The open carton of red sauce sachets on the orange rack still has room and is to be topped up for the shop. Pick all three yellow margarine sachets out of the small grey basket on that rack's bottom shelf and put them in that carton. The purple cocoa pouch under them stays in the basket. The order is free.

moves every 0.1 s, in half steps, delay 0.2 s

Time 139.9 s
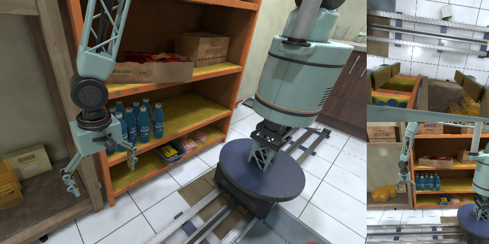C530 R444632364500600500424500435176e489440388

hold
B500497503
B500488510
B500475519
B500463528
B499453537
B497446543
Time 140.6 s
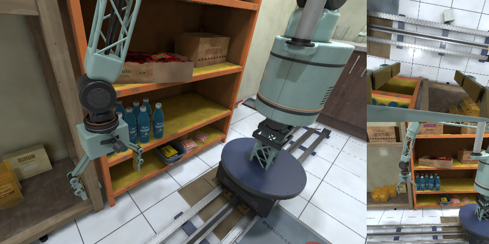C530 R456632361501600500427501431176e499440387

B495440547
B493438549
B491437550
B489440548
B488446544
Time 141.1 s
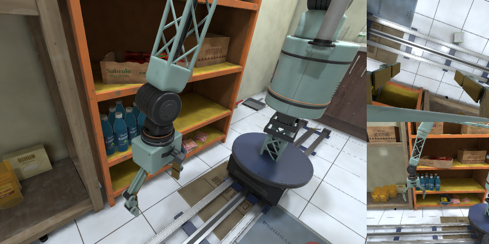C530 R500632351500600500440500420176e539440384

B488455538
B490465530
B492475521
B495487511
hold
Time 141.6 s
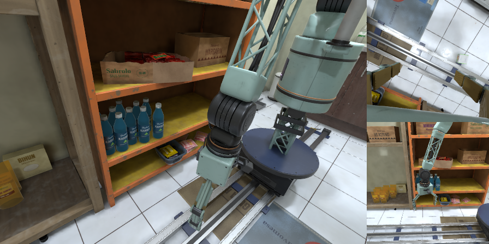C530 R538631346499600500452500413176e570440383

hold
hold
hold
hold
R486534520493504506460
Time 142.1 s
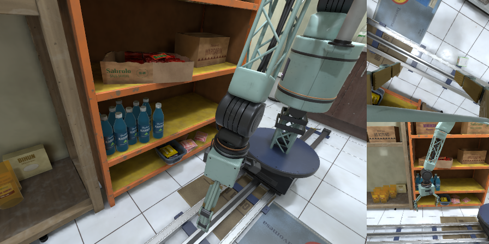C530 R538632345500600500452500413176e571440383

R472568542489508510460
R468586560485510513460
R470578561484510515460
R474570561484512515460
R474562561487512514460
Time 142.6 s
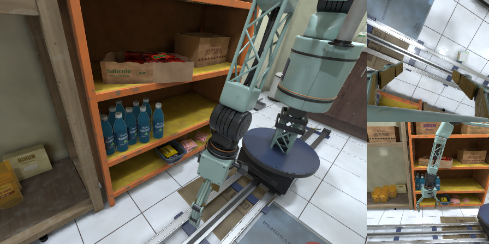C530 R531649357490599490446487417142e564450388

R473554569491512516460
R465550581496514518470
R465544590500516520500
R466536594503516521500
R470530599509514519500
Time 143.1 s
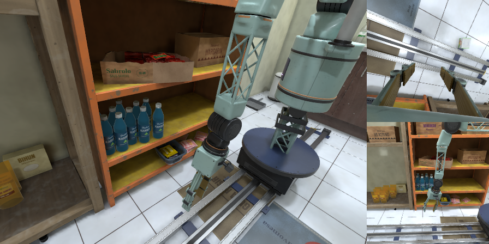C530 R523662377475596486439474425091e555463397

R474524600513514519500
R478520602516514518500
R481516604518512517500
R485512605521512516500
R489506605522512514500
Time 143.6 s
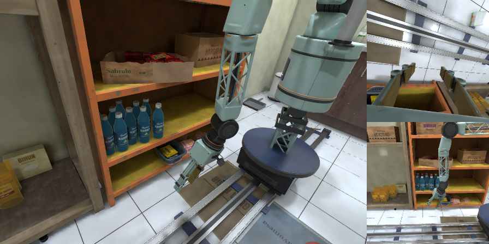C530 R517667401462592498435471429091e549471403

R496504606525510513500
R499502607525510512500
R502498606526512510500
R506494606526512510500
R512492604529510509500
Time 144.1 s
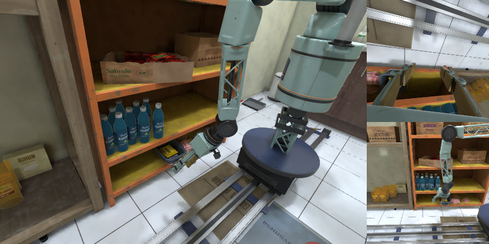C530 R515668432453586519431478430091e546477408

R515490606530510507500
R521486604531512505500
R523482603531510505500
R525482595530510503500
R525482584526510501500
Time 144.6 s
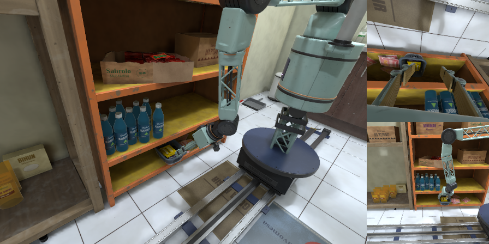C530 R519665456452578539428490432091e544482412

R522486563522508501500
R515490540515506500500
R508494521511504501500
hold
hold
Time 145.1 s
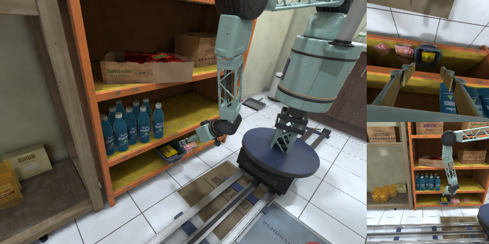C530 R524662471454571553424499435091e543485414

hold
hold
R484526517
R467554533500502500500
R458570543498504499500
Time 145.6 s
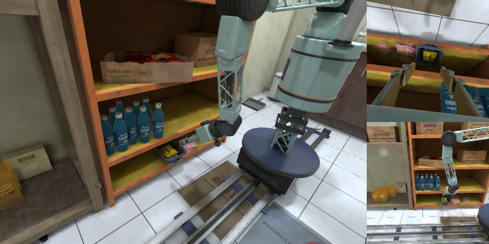C530 R521665473454571554424500435091e543487414

R458564538
R459564541498502499500
R459564541
R458566540497502501500
R460564539
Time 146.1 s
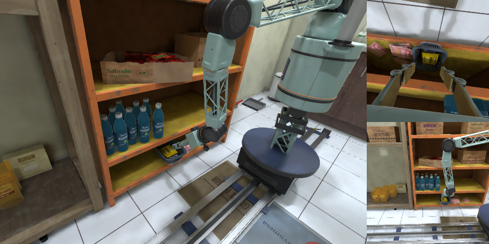C530 R511683484457571556421502438091e537503430

R462558535497500501500
R468550532
R477536520
R485520513
R493508506497500501500
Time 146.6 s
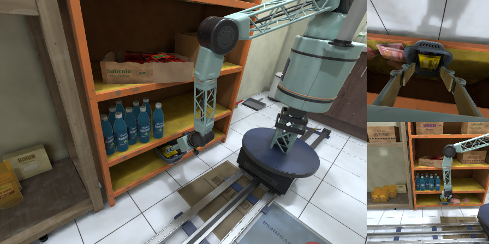C530 R503695492458571556420501439091e535517443

R499504502497500501500
R500500500
hold
hold
hold
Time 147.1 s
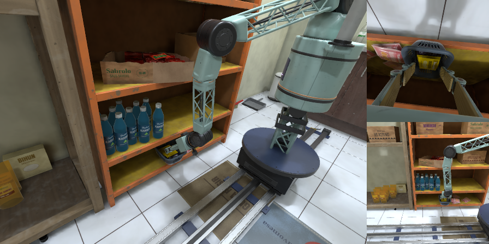C530 R502696492458572555421500439091e534517444

R485508519508498506503
R468518540516496514500
R463524551521496516500
R462520549520496518500
R469520539516496514500
R475520530508496510500
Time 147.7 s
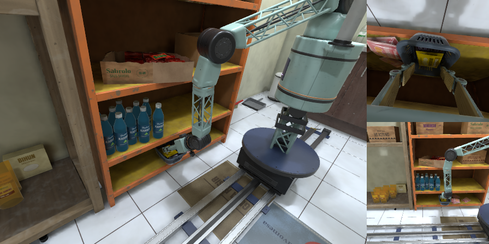C530 R495700502451560563421501438094e538531449

R480518524
R485518519503498503500
R491514511
R493512506
R496510505
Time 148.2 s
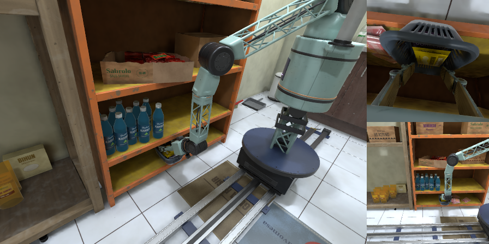C530 R490705508448555565422501437094e540541455

R496510505498498499481
R497502501
hold
R501496498
hold
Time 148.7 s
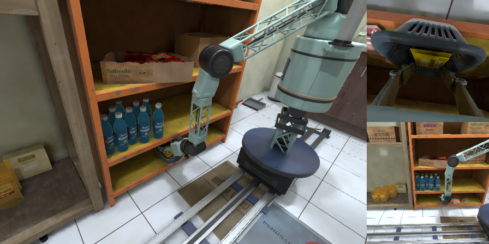C530 R489706508447555565423500437087e540542456

hold
R500500500500500500494
R502500501
hold
hold
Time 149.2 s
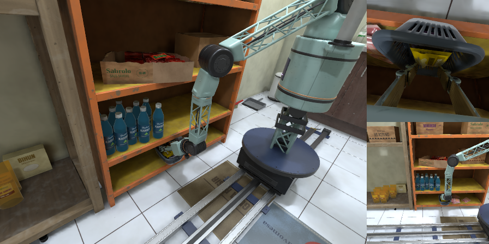C530 R489706508447555564423500437069e540541456

R500500500500500500490
R502500501500500500490
R504500502500500500490
R505500504500500500490
R506500505500500500493
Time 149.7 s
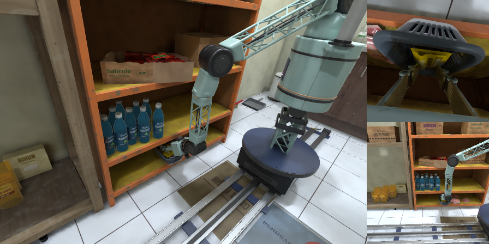C530 R489706508447555564423500437056e540541456

hold
hold
hold
R502498501502500501490
R501498503502502501490
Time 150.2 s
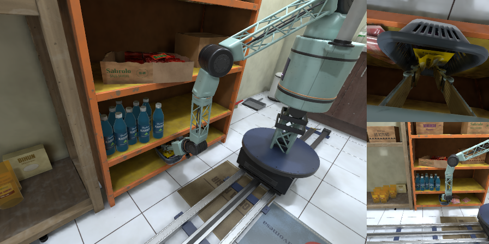C530 R490706509447555564423500436044e540541456

R503500503500502500490
R501500503500500500490
R501500503500500500490
R501500503500500500490
R499498502500500500492
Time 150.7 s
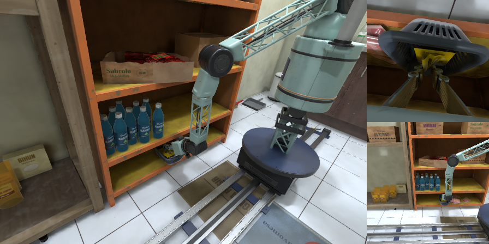C530 R491706510447555565422500437021e540541457

R499496502500500500493
hold
R500496500
R502492495
R507488490
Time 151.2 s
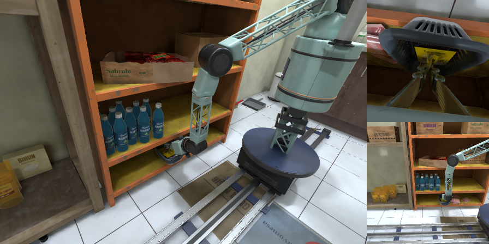C530 R491705510447555565422500437006e539541457

R508486488
R509486489
R511486485
R516484479500500500500
R524480471
